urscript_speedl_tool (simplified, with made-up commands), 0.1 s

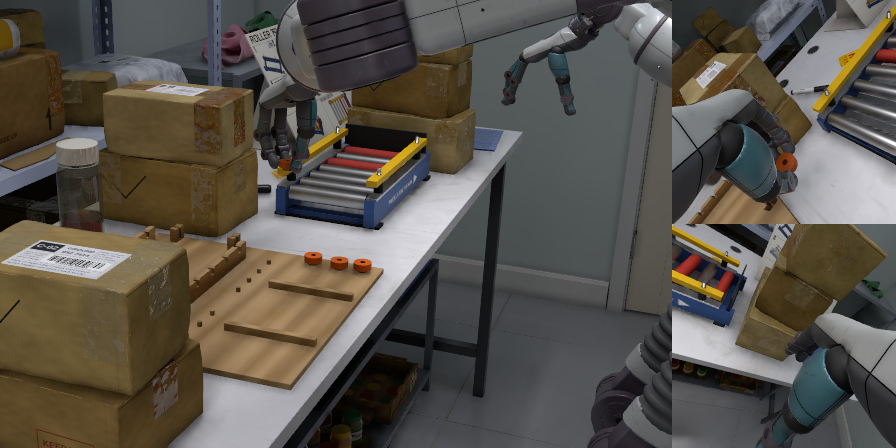R 447 450 2033, 0 100 0, -80 0 60, 119, tips 21 -14 152, 30 130 154, 6 130 155. L -71 466 1603, 0 100 0, 70 0 -72, 21, tips 21 -36 153, 34 -78 155, 9 -77 154. Base. Camera 617, 1 34 94, 100 -3 0

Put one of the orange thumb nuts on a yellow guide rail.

right: speedl(in_tool([0.000, 0.000, 0.000, 0.00, 0.00, 0.00]), a=5)
right: rq_move(0)
right: set_thumb([0.000, 0.000, 0.000])
right: set_index([0.000, 0.000, 0.000])
right: set_middle([0.000, 0.000, 0.000])
left: speedl(in_tool([0.183, -0.149, -0.015, 0.02, -0.02, 0.30]), a=5)
left: rq_move(241)
left: set_thumb([0.000, 0.000, 0.000])
left: set_index([0.000, 0.000, 0.000])
left: set_middle([0.000, 0.000, 0.000])
set_base([0.000, 0.000, 0.00])
